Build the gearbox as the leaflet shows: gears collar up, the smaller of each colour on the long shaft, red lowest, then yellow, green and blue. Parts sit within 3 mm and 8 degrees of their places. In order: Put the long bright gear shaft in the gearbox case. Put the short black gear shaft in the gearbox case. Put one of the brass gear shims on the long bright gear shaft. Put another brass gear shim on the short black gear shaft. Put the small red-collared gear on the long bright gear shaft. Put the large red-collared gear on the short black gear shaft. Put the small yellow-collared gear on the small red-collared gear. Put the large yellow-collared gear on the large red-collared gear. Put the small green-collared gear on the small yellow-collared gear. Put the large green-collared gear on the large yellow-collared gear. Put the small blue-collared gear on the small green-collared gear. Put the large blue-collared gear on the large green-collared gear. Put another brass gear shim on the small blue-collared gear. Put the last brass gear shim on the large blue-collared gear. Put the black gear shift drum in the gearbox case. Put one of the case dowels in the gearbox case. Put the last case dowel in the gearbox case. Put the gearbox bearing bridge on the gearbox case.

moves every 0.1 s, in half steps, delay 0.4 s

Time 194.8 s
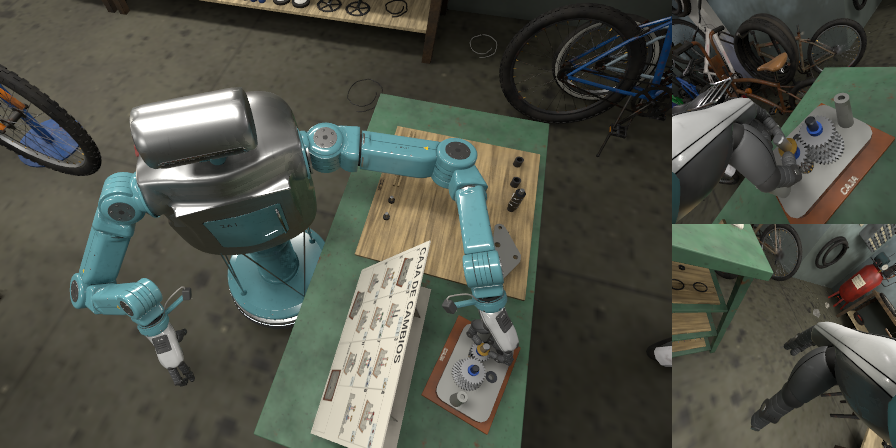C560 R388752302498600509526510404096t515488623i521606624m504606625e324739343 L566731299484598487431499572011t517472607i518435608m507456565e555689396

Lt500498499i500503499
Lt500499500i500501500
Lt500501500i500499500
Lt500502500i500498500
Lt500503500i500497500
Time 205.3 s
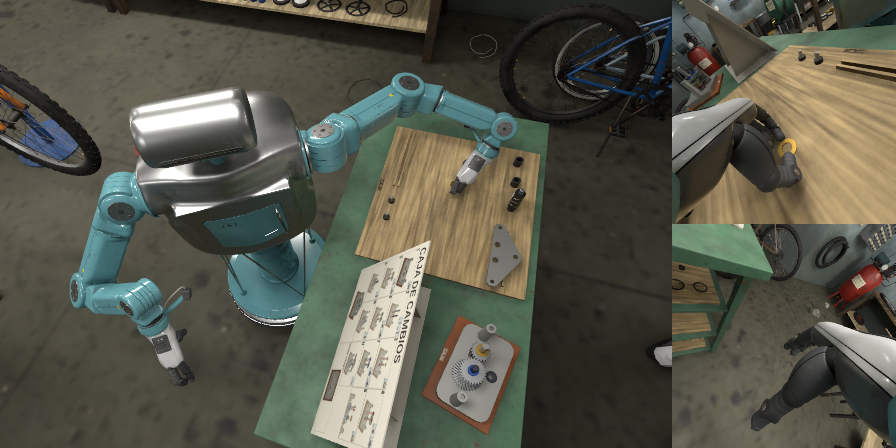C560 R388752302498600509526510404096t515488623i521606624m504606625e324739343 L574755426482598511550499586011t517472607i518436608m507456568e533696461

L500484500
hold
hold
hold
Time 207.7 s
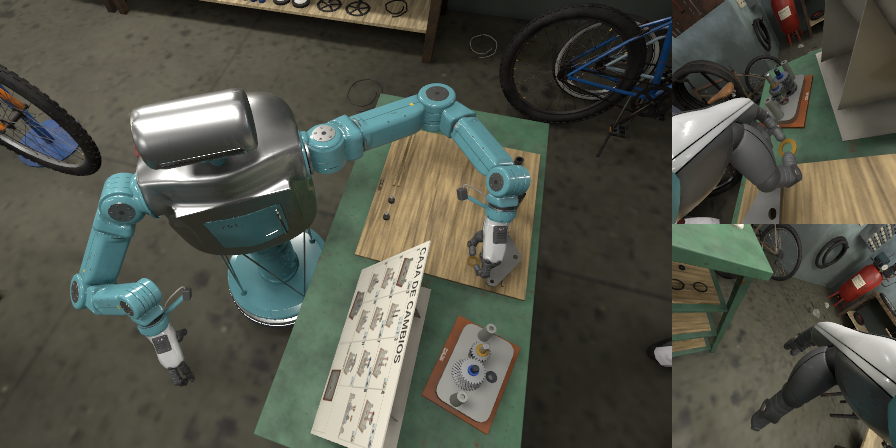C560 R388752302498600509526510404096t515488623i521606624m504606625e324739342 L568727347478598499487498599011t518472607i518436608m507455565e550686439

L494478394500474500500e512484405
L494480394500474500500e503480402
L494484395500474498500e496482405
L493494400500474498500e490486406
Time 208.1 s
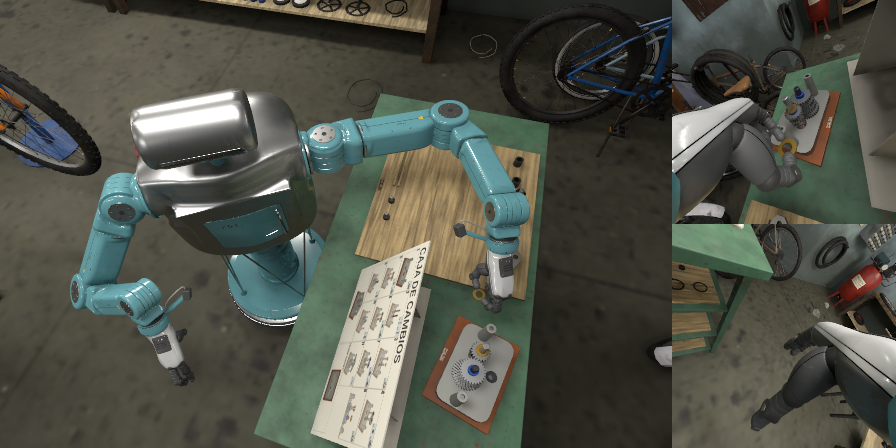C560 R388752302498600509526510404096t515488623i521606624m504606625e324739342 L566721324479598495468498595011t518472607i518436608m507455565e555684422

L495506412500478498500
L496518432500482498500
L499528458500488500500
L501528480500492500500
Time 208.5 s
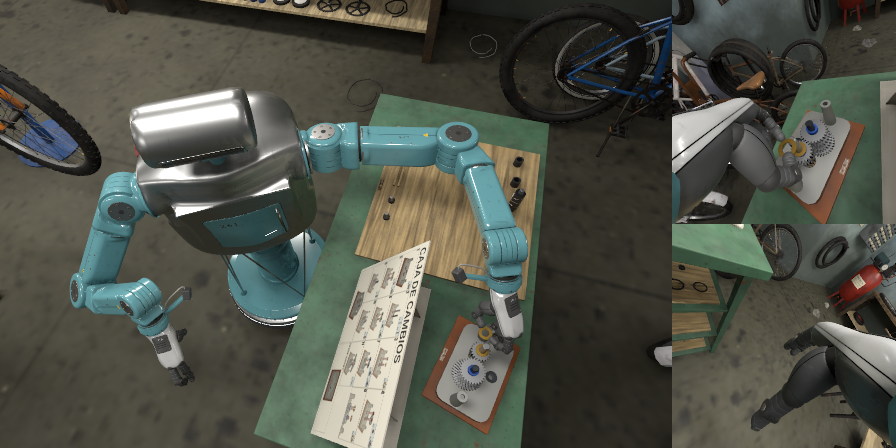C560 R388752303497600509526510404096t515488623i521606624m504606625e324739343 L565718301480598492451497587011t518472607i518436608m507455565e556681401

L501518494
hold
L500502502498500498500
hold
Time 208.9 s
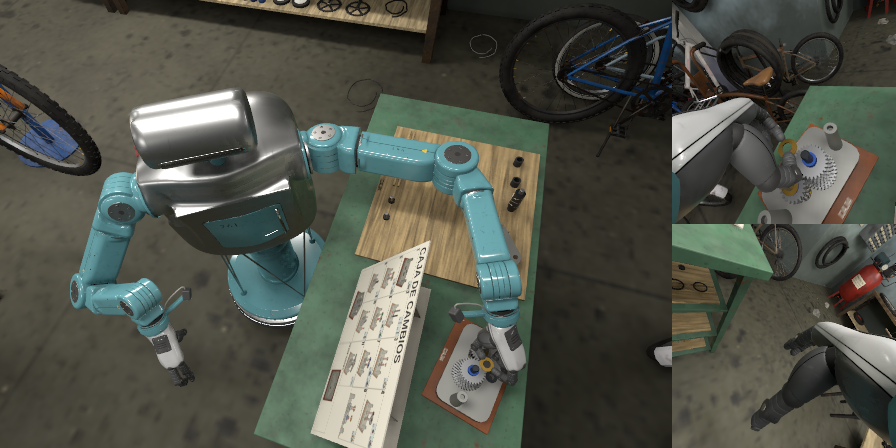C560 R388752302498600509526510404096t515488623i521606624m504606625e324739342 L564722288480598490441497581011t518472607i518436608m507455565e553680386

hold
L486512500
L474524500500500502500
L480528499
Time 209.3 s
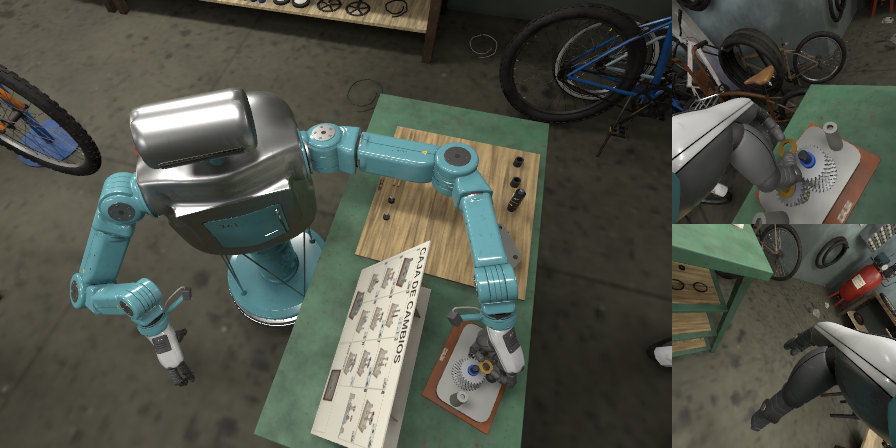C560 R388752302498600509526510404096t515488623i521606624m504606625e324739343 L564723288481598489440498580011t518472607i518436608m507455565e553681386

L492526499
L498516500
hold
hold
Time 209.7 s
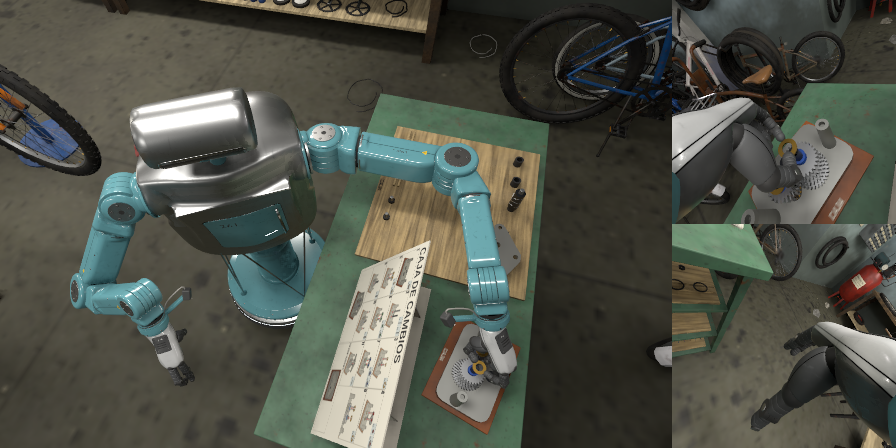C560 R388752302498600509526510404096t515488623i521606624m504606625e324739343 L561727288481597489440497580011t518472607i518436608m507455565e553682386

L500500500
L500502500
L500510500
L500516500
L500516500
L500512500
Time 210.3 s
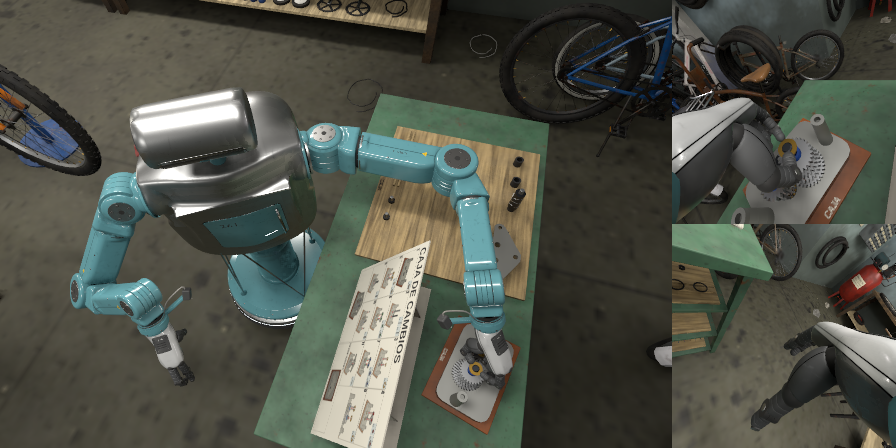C560 R388752302498600509526510404096t515488623i521606624m504606625e324739343 L560729288481597489440497580011t518472607i518436608m507455565e553683386

L500508502
hold
hold
hold
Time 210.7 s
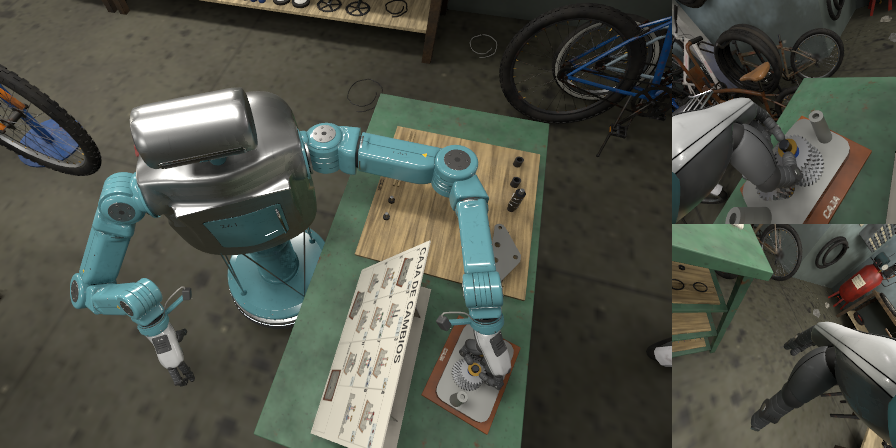C560 R388752302498600509526510404096t515488623i521606624m504606625e324739343 L560732288481597489440497580011t518472607i518436608m507455565e553684386

L500500500t499499500i500503499
Lt499500500i500501500
Lt500501500i500499500
Lt500502500i500498500
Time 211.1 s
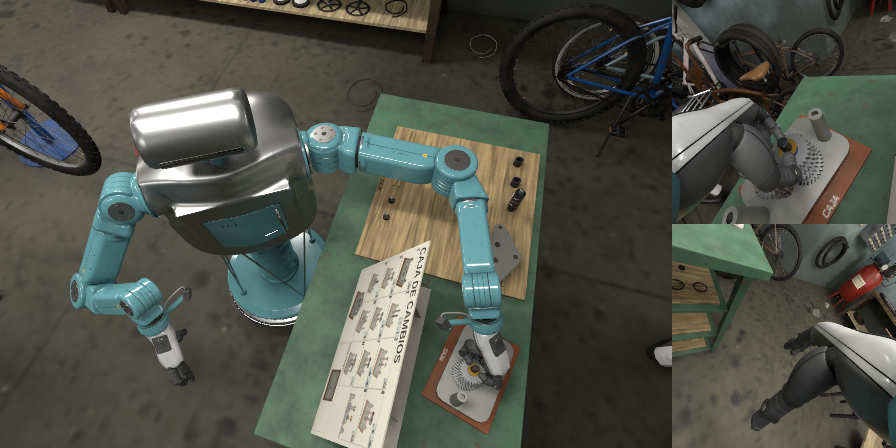C560 R388752302498600509526510404096t515488623i521606624m504606625e324739343 L560733288481597489440497580011t518472607i518436608m507455565e553684387

Lt500503500i500497500
Lt500504500i500495500m500501504
Lt500502499m500500506
Lm500501507
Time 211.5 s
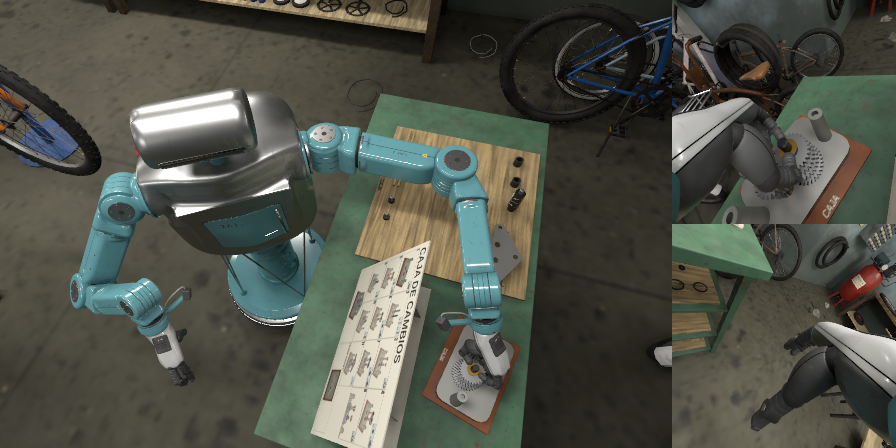C560 R388752302498600509526510404096t515488623i521606624m504606625e324739343 L560733288481597489440497580012t517473607i518435608m507455565e553684387

Lm500500505
Lm500500503
hold
Lm500500501
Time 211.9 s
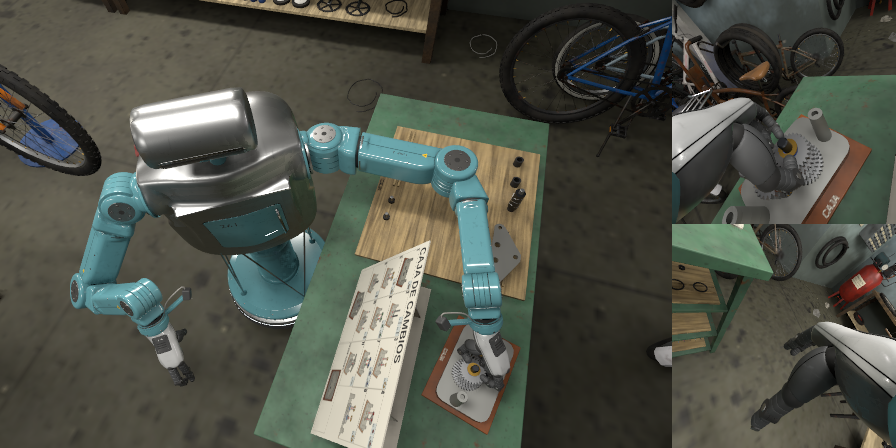C560 R388752302498600509526510404096t515488623i521606624m504606625e324739343 L560733288481597489440497580018t517476606i518430608m507456569e553684387

L500490500
L500472502
L507454517500498500500t500495500i500505499
L519444541502496498500t500498500i500503499
L530448568501492496500
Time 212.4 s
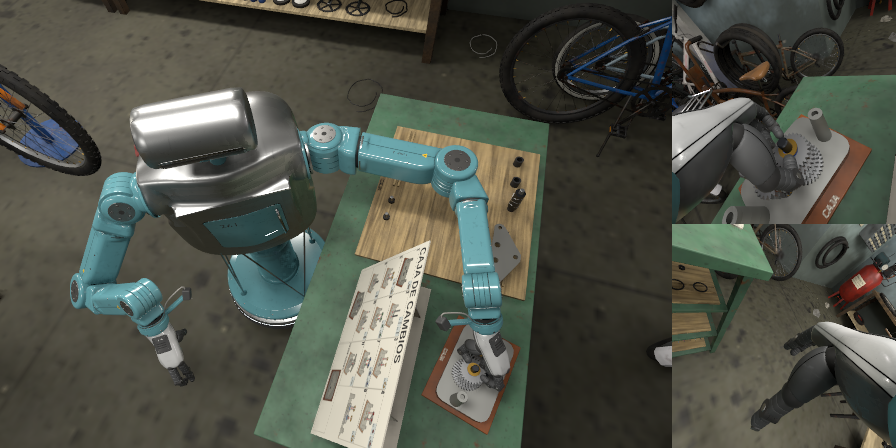C560 R388752302498600509526510404096t515488623i521606624m504606625e324739343 L560733288481597489440497580018t517476606i517430608m507456574e553684387

L540464589501490496500t500501500i500501500
L544480600503490495500t500499499i500503499m500500499
L546488604503492495500t500497500i500502500m500500501
L546496604503492495500t500499500i500502500m499500500
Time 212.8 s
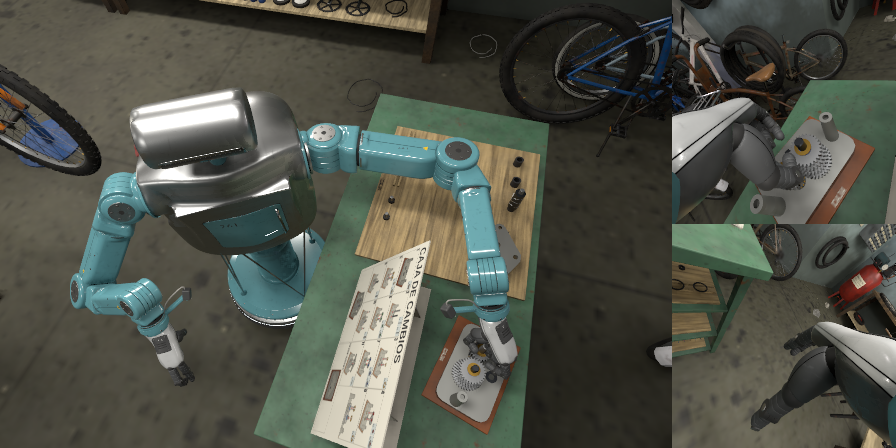C560 R388752302498600509526510404096t515488623i521606624m504606625e324739343 L563723294482598489438498579014t517473606i517433608m507456574e554682390

L546500604505490495500t500499501i500500501m500500501
L544500602505490495500t500499500i500501500
L544500602503490495500i500499500
Re502500500 L546502604503490495500e479516577
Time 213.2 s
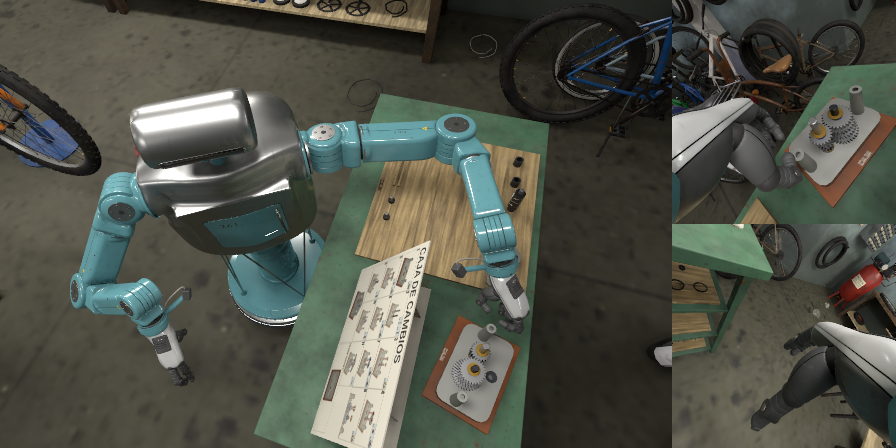C560 R388752302498600509526510404096t515488623i521606624m504606625e324739343 L572719316487598489433499574011t517472606i518435607m507456574e556683409

L546502604505490495500e476520571
L546502602505492495500
L546500602503492495500
L546500604503490495500
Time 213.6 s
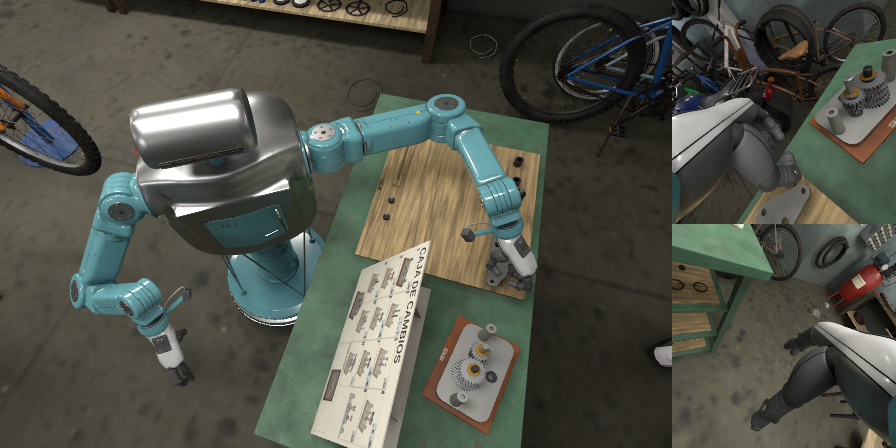C560 R388752302498600509526510404096t515488623i521606624m504606625e324739343 L582719338491599490427500569010t517471606i518435608m507456574e554684427

L546500604505490495500
L546500602505490495500e469516546
L546502602503490495500e470520540
L546502602503490495500
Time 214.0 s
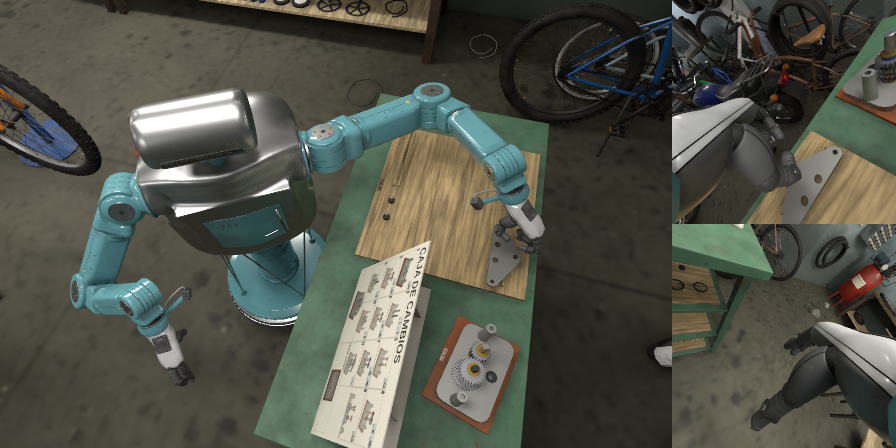C560 R388752302498600509526510404096t515488623i521606624m504606625e324739343 L592719360495600492423502564011t517471606i518434608m507456574e548688443

L544502600505490495500
L540504591506492497500
L536508579504494497500
L527510560504494497500
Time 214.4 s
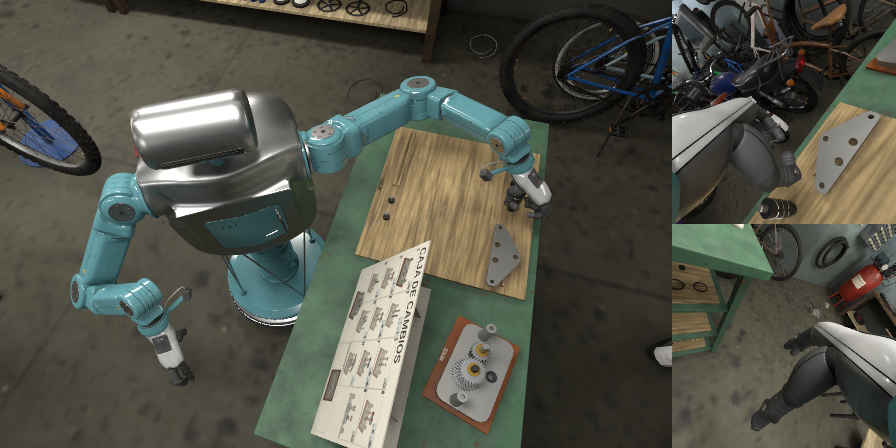C560 R388752303498600509526510404096t515488623i521606624m504606625e324740342 L603720382499600494418503558011t517471606i518434608m507456574e541691453

L517512542502496498500
L510512525502498498500
L506506509
hold
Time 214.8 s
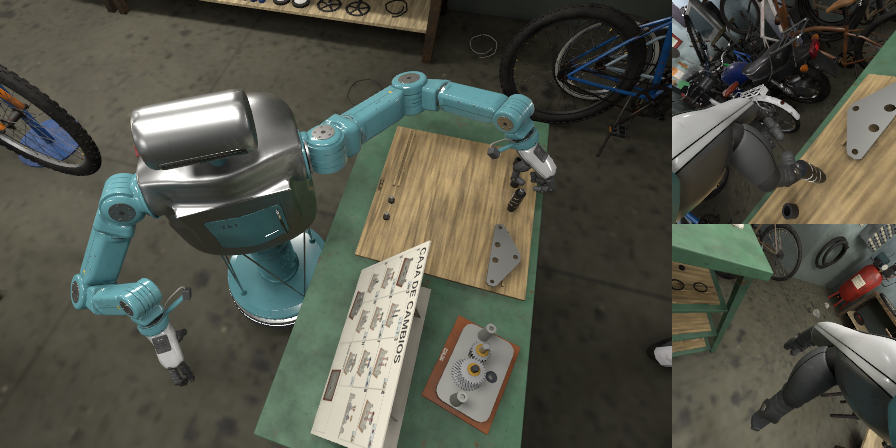C560 R388752302498600509526510404096t515488623i521606624m504606625e324740342 L611721401502600497415503553011t517471606i518434608m507456574e536692459

hold
L500500500
L498508498e500508500
L495524493500498500500e496512503
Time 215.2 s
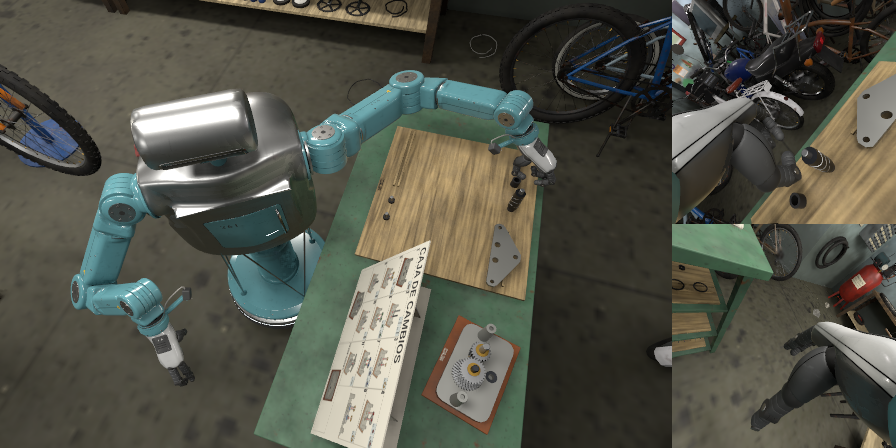C560 R388752302498600509526510404096t515488623i521606624m504606625e324740342 L613722405503600498415503552011t517471606i518434608m507456574e535692460

L495538493e496510503
L497544494e494512503
L497540496
L498530500
L500516500
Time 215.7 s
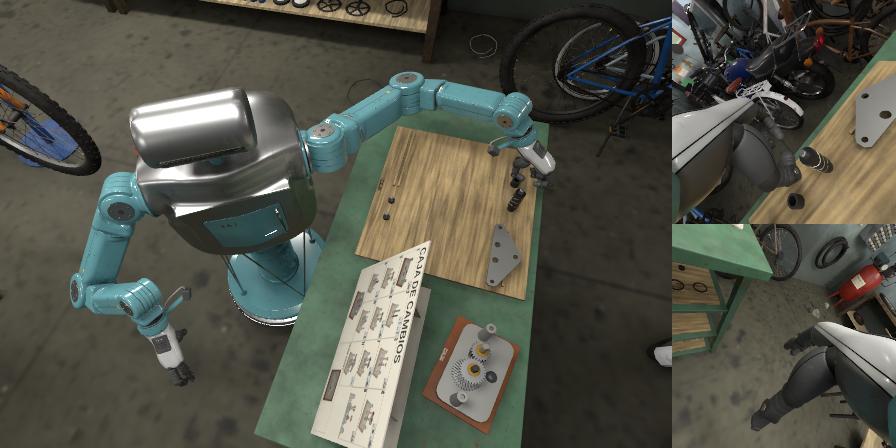C560 R388752302498600509526509404096t515488623i521606624m504606625e324739343 L612725404503600498414504552011t517471606i518434608m507456574e535694460

L500506500
L500502500
Lt500498500i500503500
Lt500496500i500505500
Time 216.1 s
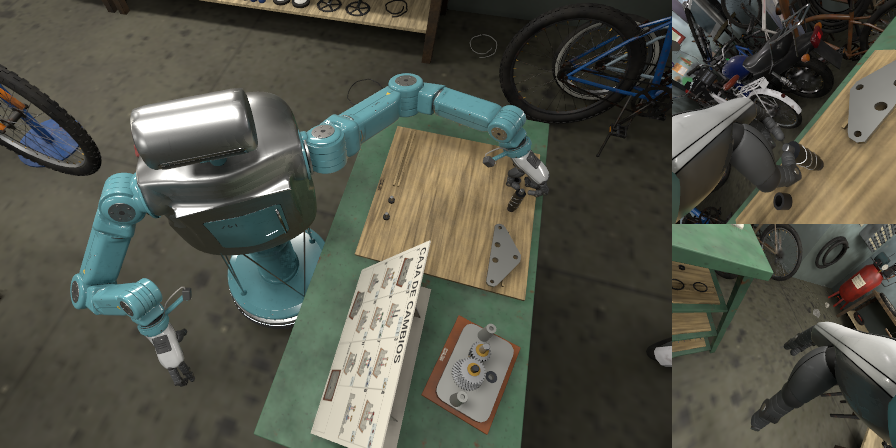C560 R388752302498600509526510404096t515488623i521606624m504606625e324739342 L612733404503600499414503551011t517471606i518434608m507456574e534696461

Lt500496500
Lt500497500i500505500
Li500505500
Lt500502500i500505500
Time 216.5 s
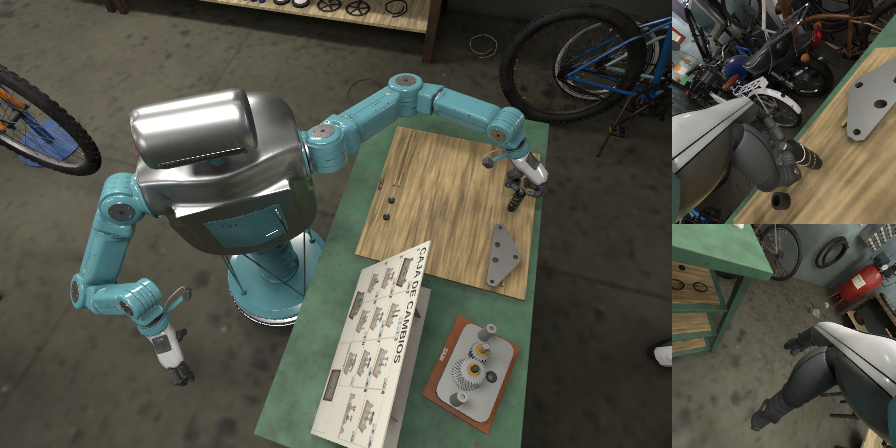C560 R388752302498600509526510404096t515488623i521606624m504606625e324739342 L612734404503600498414503552009t517470606i518436608m507456574e533696461

Lt500503500i500505500
Lt501498499i501503498
Lt502490496i502508495m500500497
Lt502483492i503513491
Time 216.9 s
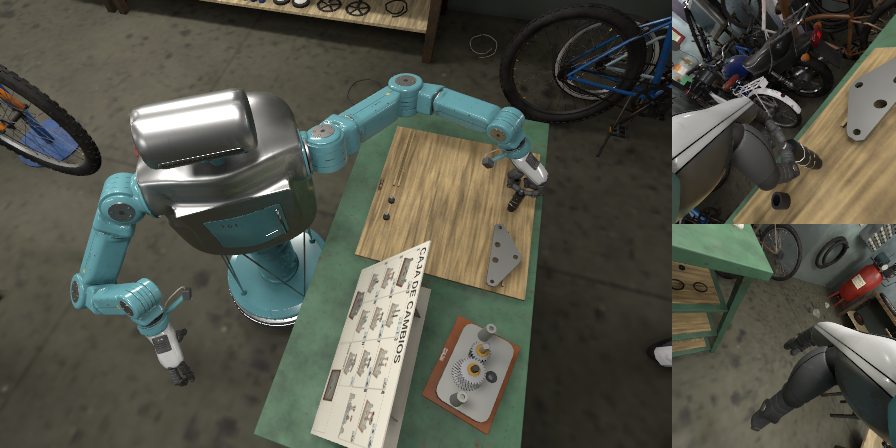C560 R388752302498600509526510404096t515488623i521606624m504606625e324739342 L612734404503600498414503552003t517467606i518442608m507456574e533696461

Lt502483491i503514490m500500497
L500496500t502482490i503517489m500500497
L500490500m500500497
L500482498m500500497
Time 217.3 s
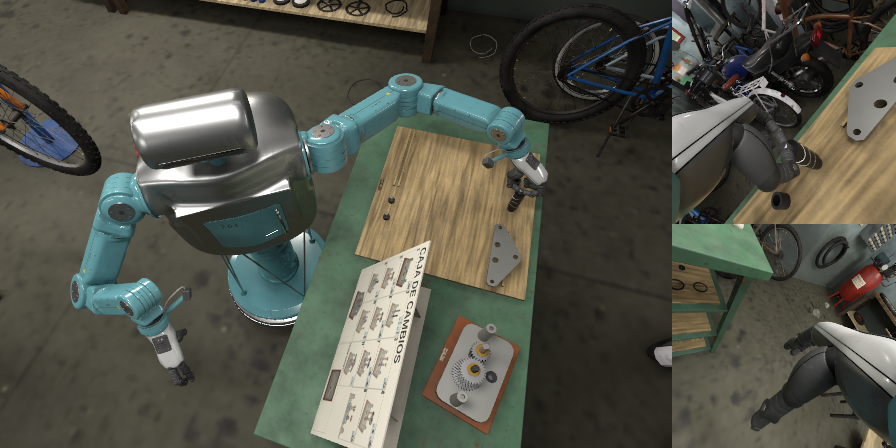C560 R388752302498600509526510404096t515488623i521606624m504606625e324739342 L612734404503600498414503552001t518467606i519444607m507456573e534696461

L500476498m500500497
L500472500
L500470500m500500497
L500480500
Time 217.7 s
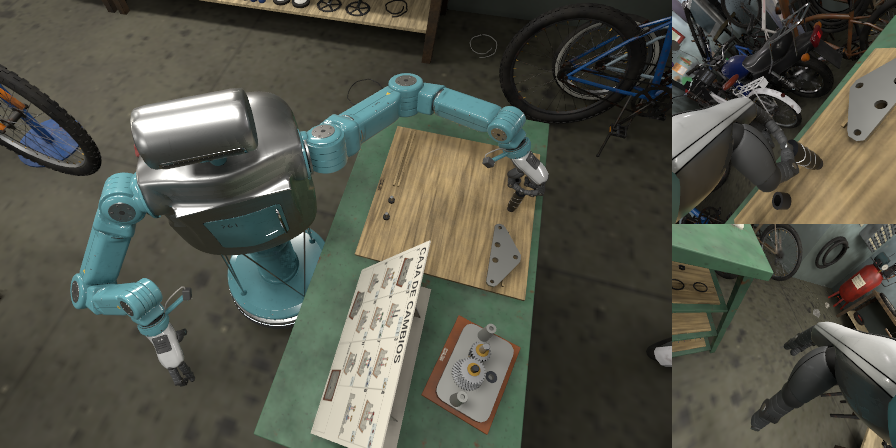C560 R388752302498600509526510404096t515488623i521606624m504606625e324739342 L612733404503600498414503551001t518466606i519444608m507456569e534696461

Lm500500497
hold
hold
L493484483m500499499
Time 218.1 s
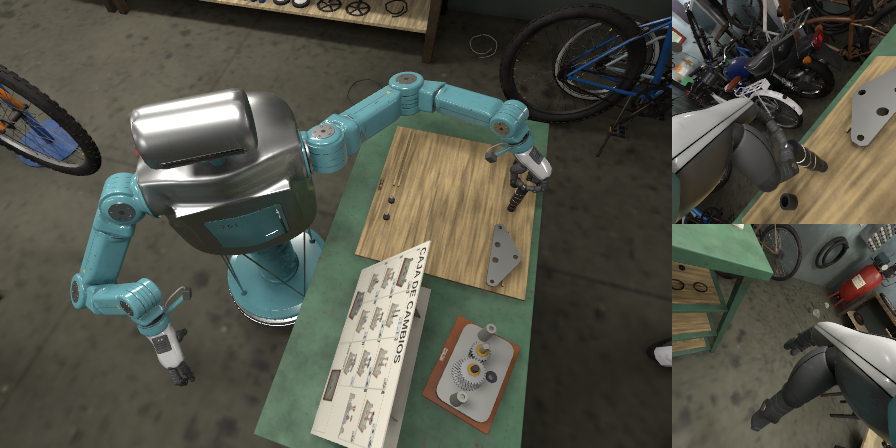C560 R388752302498600509526510404096t515488623i521606624m504606625e324739342 L612727404503600498414504552001t518466606i519444608m507456566e534694461

L487470460
L478466431
L471472412e529492469
L467476400498500500500e532496462
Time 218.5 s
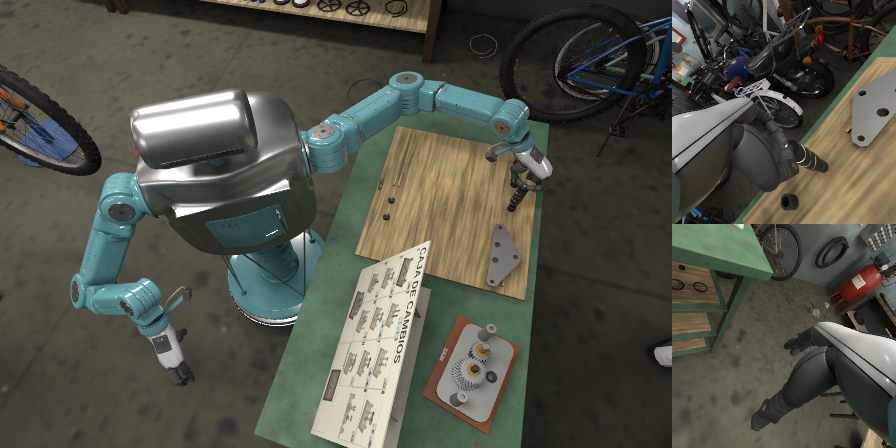C560 R388752302498600509526510404096t515488623i521606624m504606625e324739342 L612727404503600498414503551001t518466606i519444609m507456563e534694461

L468478396
L465482392
L465482392
L466482394
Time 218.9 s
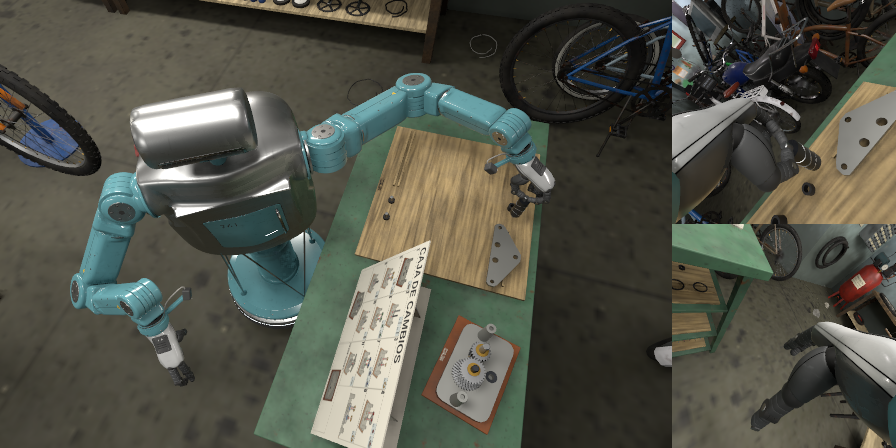C560 R388752302498600509526510404096t515488623i521606624m504606625e324739342 L607721388503600498414504552001t518466606i519444609m507455563e539692456

L466484394500502498500
L466484394
L466482394
L466482394498500500500
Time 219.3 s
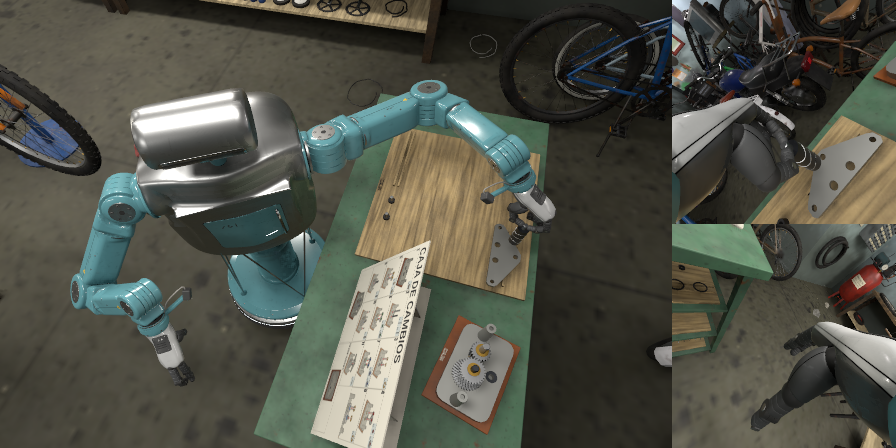C560 R388752302498600509526510404096t515488623i521606624m504606625e324739342 L600717365503600498414504551001t518466606i519444609m507455563e547688445

L466482394
L466484394e514482404
L466484394e506478404
L466482394498500498500
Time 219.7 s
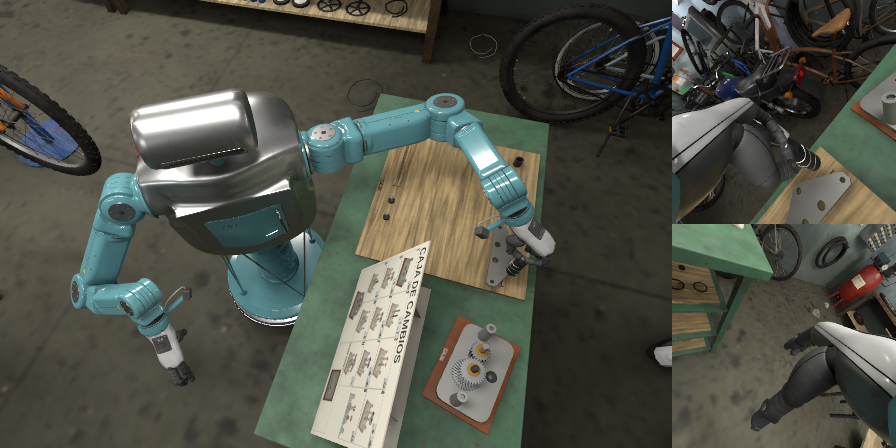C560 R388752302498600509526510404096t515488623i521606624m504606625e324739342 L592714342504600498415504552001t518466606i519444609m507455563e554685429

L466484394
L466486396500500498500
L467488400
L471490414
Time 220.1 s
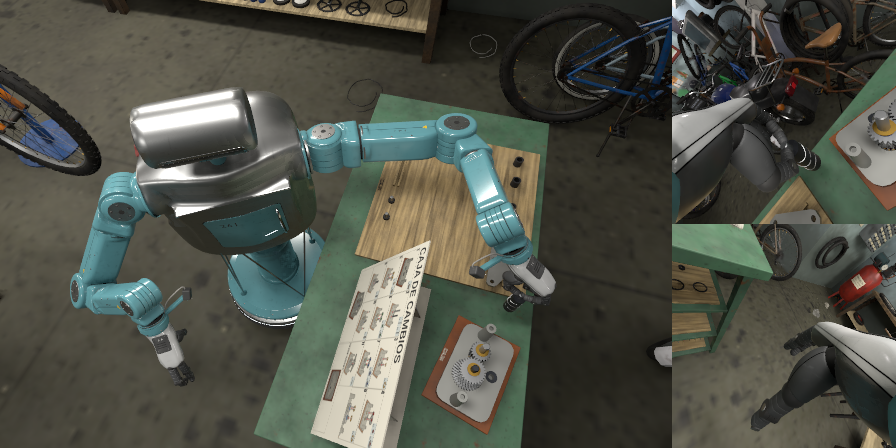C560 R388752302498600509526510404096t515488623i521606624m504606625e324739343 L585711320503600497415505552001t518466606i519444609m507455563e556681408

L475494427
L483500448e479492451
L490506465e485492472
L495504483
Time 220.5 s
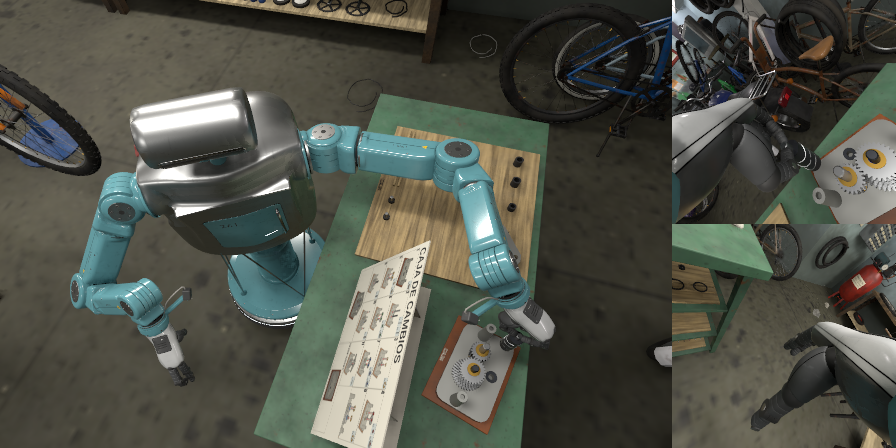C560 R388752302497600509526510404096t515488623i521606624m504606625e324739343 L578709298504600497415505552001t518466606i519444609m507455563e553678386

hold
hold
hold
L500516500
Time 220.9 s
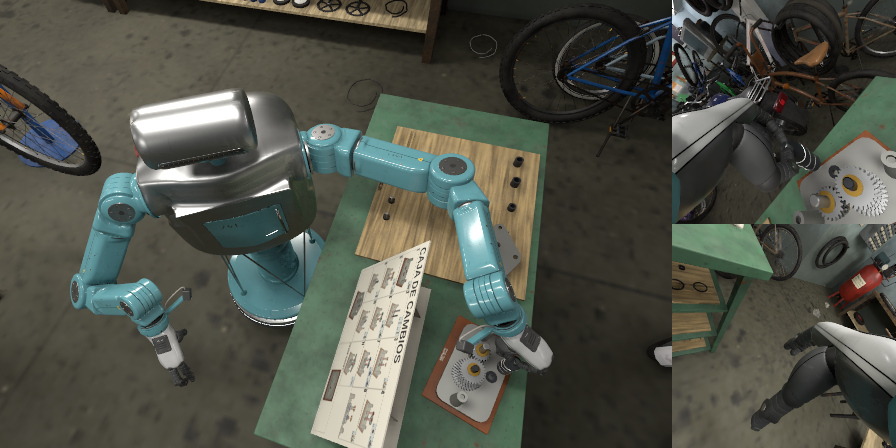C560 R388752302498600509526510404096t515488623i521606624m504606625e324739342 L575709287504600497415505552001t518466606i519444609m507455563e548676375

L500536500
L502552500
L502554500
L500548500
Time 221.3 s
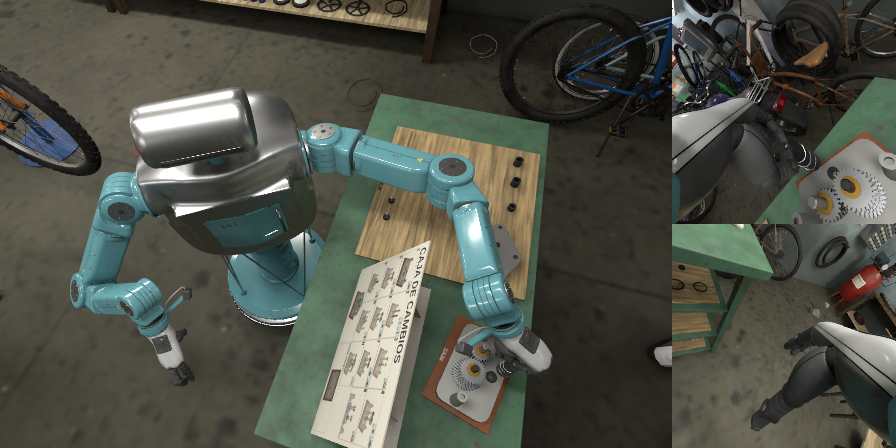C560 R388752302498600509526510404096t515488623i521606624m504606625e324739343 L574710287504600497415506552001t518466606i519444609m507455563e548676374

L500536500
L500524500
L500516500
L500512500
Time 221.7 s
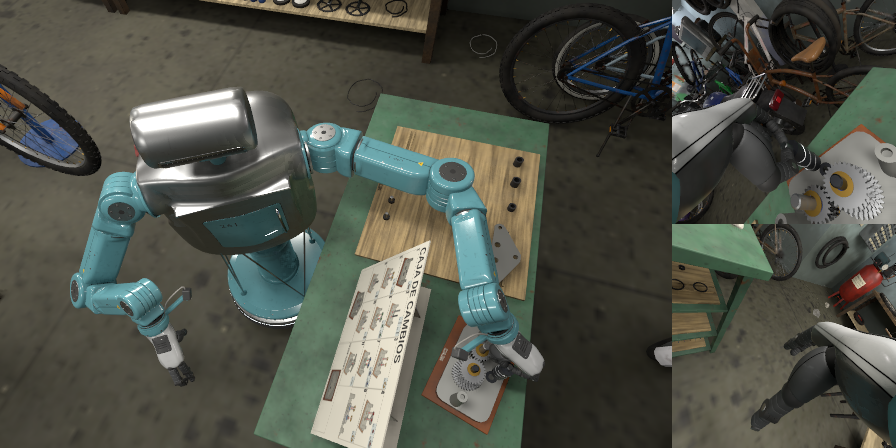C560 R388752302498600509526510404096t515488623i521606624m504606625e324739343 L575721287504600497415505552001t518466606i519444609m507455563e548680375

L500514500
L500514500
L498514500
L498516502
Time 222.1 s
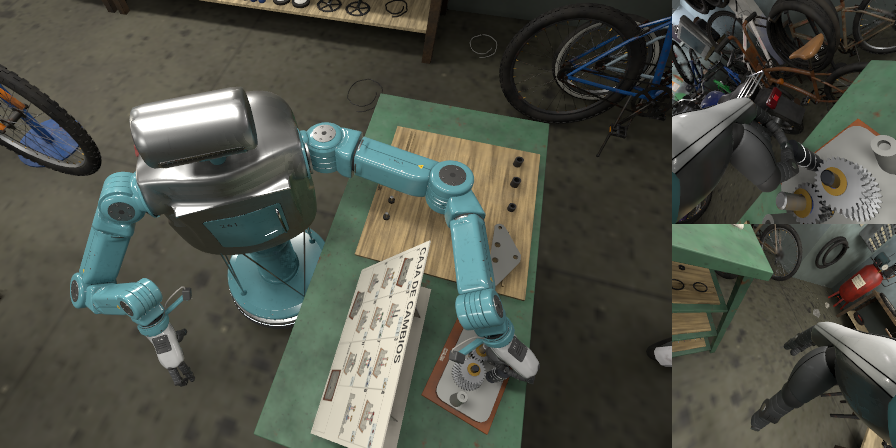C560 R388752302498600509526510404096t515488623i521606624m504606625e324739343 L575726287505600497415506552001t518466606i519444609m507455563e549683375

L500516502
L500510502
hold
hold
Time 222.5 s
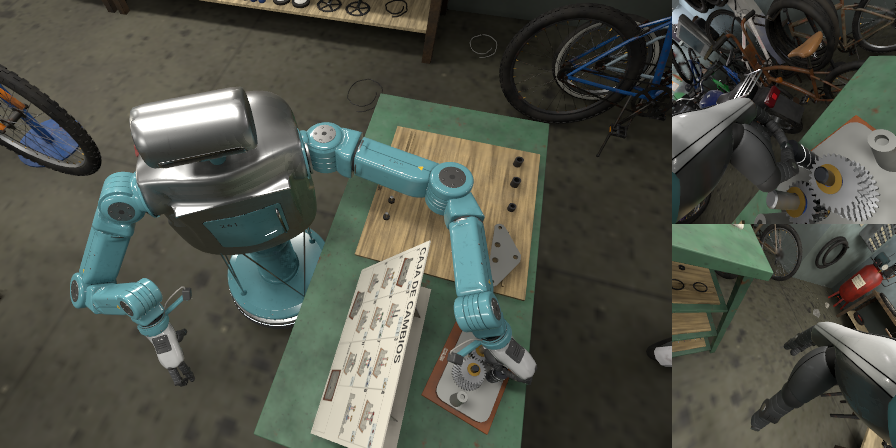C560 R388752302498600509526510404096t515488623i521606624m504606625e324739343 L575730287504600497415506552001t518466606i519444609m507455563e549684375

hold
L500500500t501491495i502510494
Lt500500501i500501500
Lt500501500i500499500
Lt500502500i498498500
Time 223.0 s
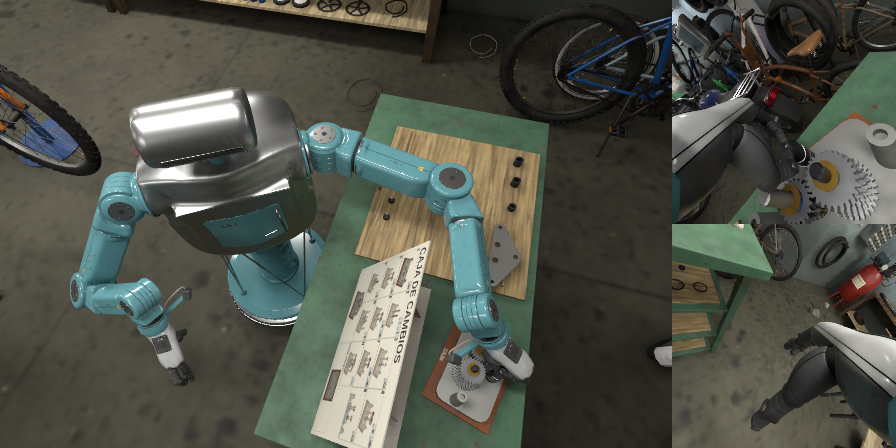C560 R388752302498600509526510404096t515488623i521606624m504606625e324739343 L575732287505600497415506552001t518466606i519444609m507455563e549685375

Lt500503500i499498499
Lt500503501i499497500
Lt500506501i499493499m500501504
Lt500504499m500502507
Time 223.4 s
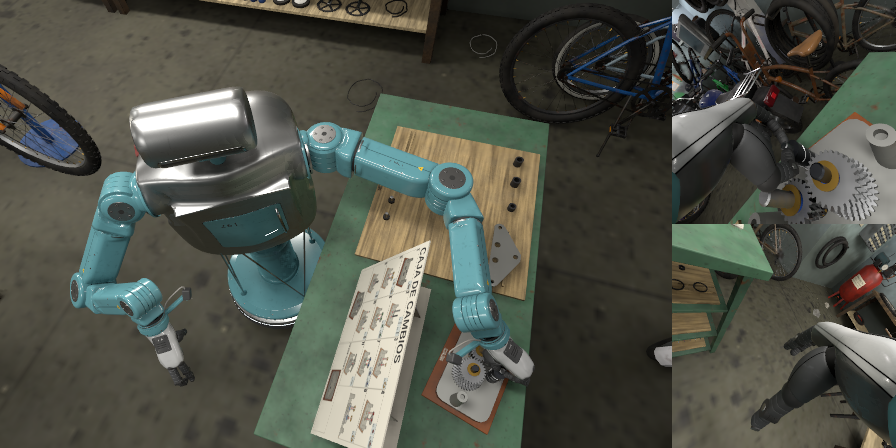C560 R388752303498600509526510404096t515488623i521606624m504606625e324739343 L575732287505600496415506552002t518467607i520443609m507455563e549685375

Lt500500499m500501509
Li500499500
Lm499499504
Lt500499500
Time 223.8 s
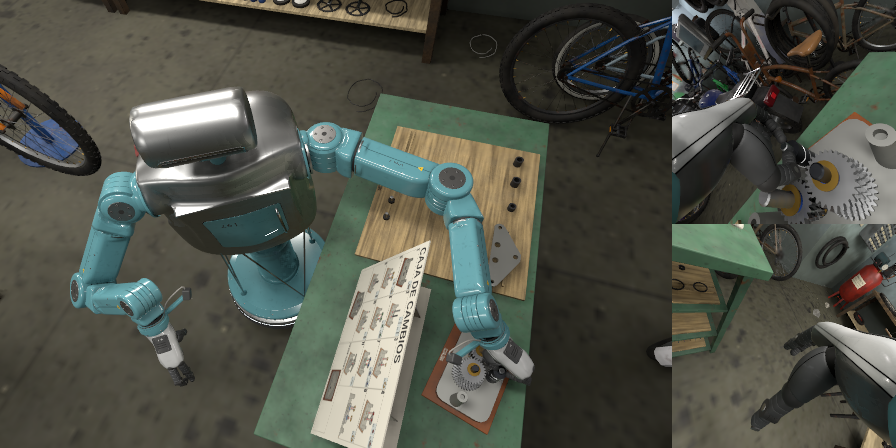C560 R388752302498600509526510404096t515488623i521606624m504606625e324739343 L575732287504600497415506552008t518471608i518439609m507456564e549686375

L500490500m500500502
L500470500m500500501
L501450504500506500500e503476508
L500438510500516500500e509472517
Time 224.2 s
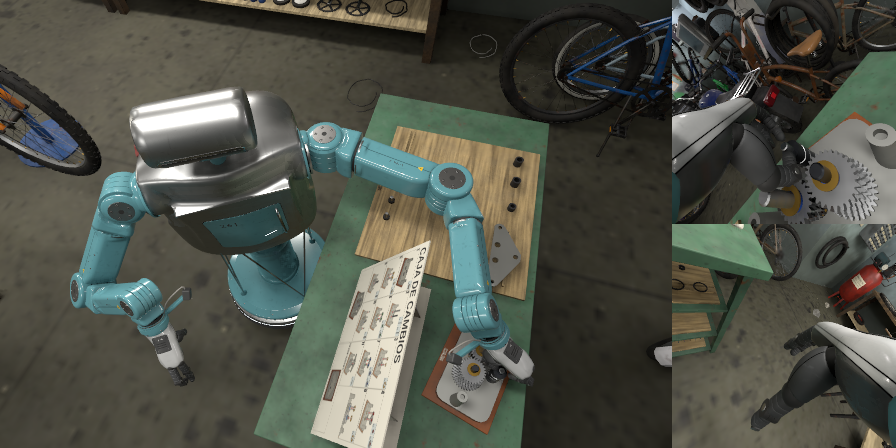C560 R388752302498600509526510404096t515488623i521606624m504606625e324739343 L575732287504600497415506552010t518471607i518435608m507457572e549686375

L500436522500526500500e515478538
L500444536502534498500
L501454551502538498500
L500470561502538500500
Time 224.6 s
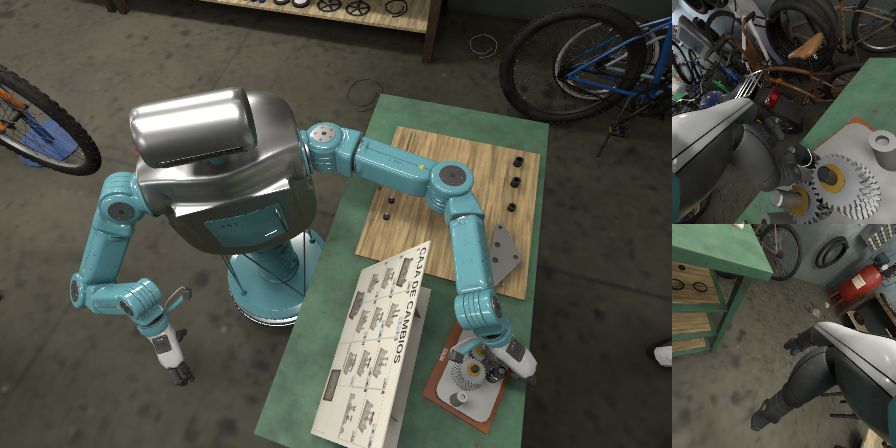C560 R388752302498600509526510404096t515488623i521606624m504606625e324739343 L575726287504600496416506553010t518471607i518435608m506456574e549683376

L502484569502538500500
L500494571502540500500
L500502573502540500500
L500508571502538500500
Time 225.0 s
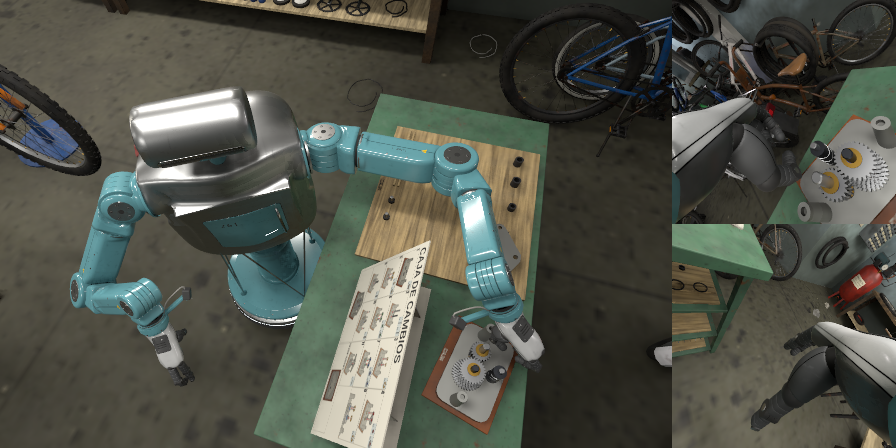C560 R388752303498600509526510404096t515488623i521606624m504606625e324739343 L575714295505600496430506571010t518471607i518435608m506456574e553680387

L500512571502538500500
L500512571500538500500
L500514571500538500500
L500516571502540500500
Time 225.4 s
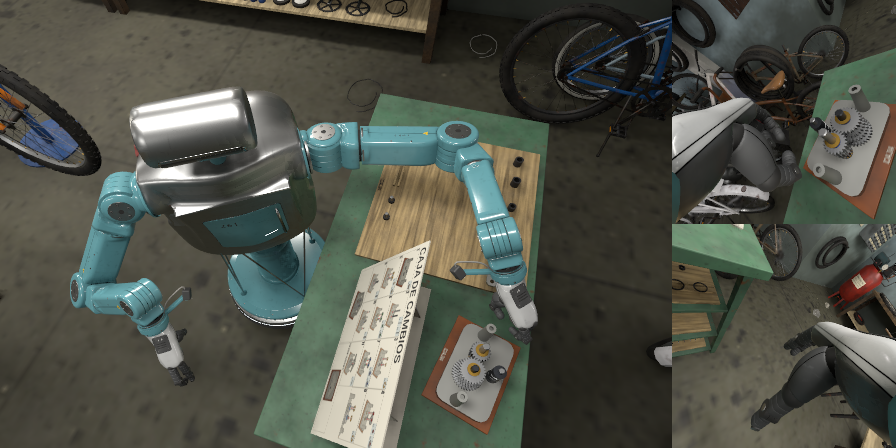C560 R388752303498600509526510404096t515488623i521606624m504606625e324739343 L575712310505600496453506588010t518471607i518435608m506456574e556681404

L498516569502540498500
L496516570500540498500e487508555
L492516570500538500500e486512551
L490516569500538500500e484514547
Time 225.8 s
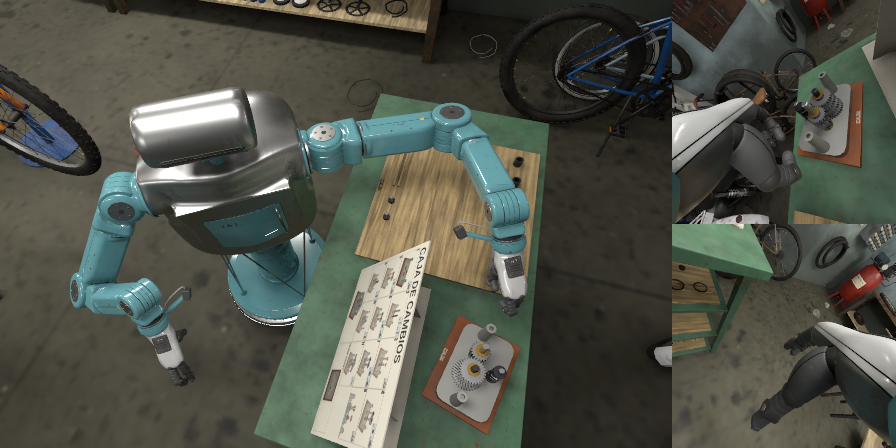C560 R388752303498600509526510404096t515488623i521606624m504606625e324739343 L575715325505600494480507598010t518471607i518435608m506456574e555683420

L488516569502540498500
L483516568502540498500
L479516567500540498500
L477516565500538498500
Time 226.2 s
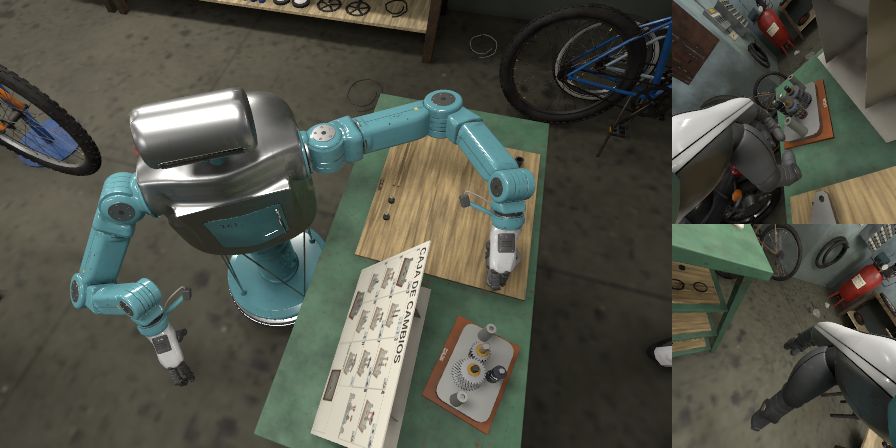C560 R388752303498600509526510404096t515488623i521606624m504606625e324739343 L574718340505600493509507599010t518471607i518435608m506456574e552685433

L472516564500538500500
L470516562500540500500
L466516561500540498500
L464516559500540498500e480516528
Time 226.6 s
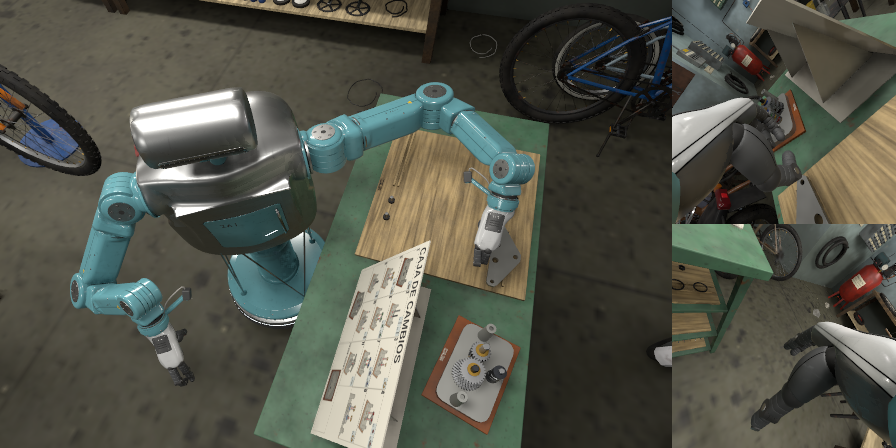C560 R388752302498600509526510404096t515488623i521606624m504606625e324739343 L570722354505600491537506593010t518471607i518435608m506456574e548687442

L461516557500538500500
L459516556500538500500
L455514555500538500500
L452516553500540500500
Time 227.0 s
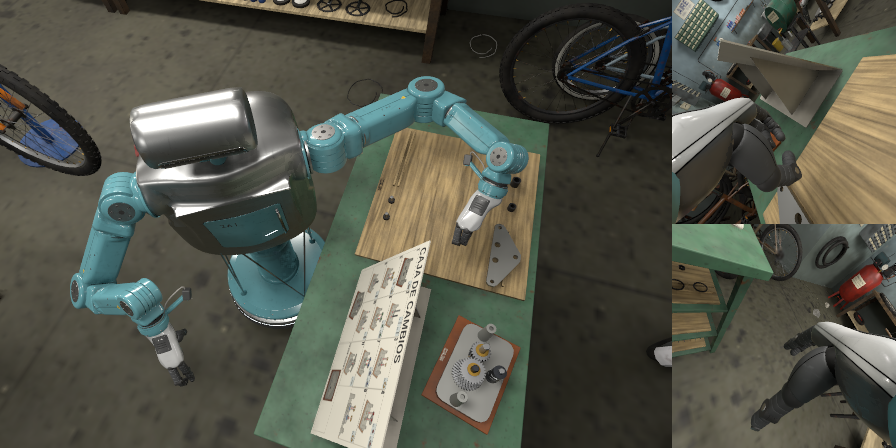C560 R388752302498600509526510404096t515488623i521606624m504606625e324739343 L564725368503599489562506578010t518471607i518435608m506456574e544688449

L452516549500540500500
L452516549500538500500
L452514551500538500500e478508524
L452514551498540500500e477510522
